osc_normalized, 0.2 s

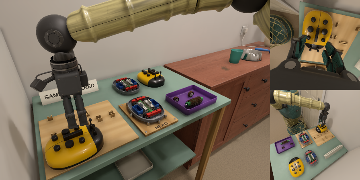R 741 32 940, 0 0 -100, 94 -33 0, 62. Camera 336 172 1244, 63 -60 -49, -69 -72 -1

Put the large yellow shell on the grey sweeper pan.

[0.039, 0.104, -0.044, 0.004, 0.007, 0.144, -0.10]
